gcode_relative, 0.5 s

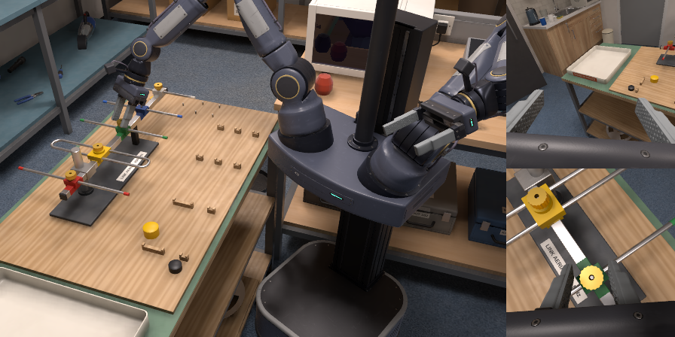R 417 -565 152, 52 -5 -85, -10 -100 0, 41. L 294 255 422, 84 -44 -31, -52 -81 -27, 110. Base. Camera 1077 577 972, -58 -53 -62, -68 73 1

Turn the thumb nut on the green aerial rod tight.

T1 G91 G1 X-2.4 Y-0.5 Z-0.4 A1.8 B17.6 C0.5 S41.0
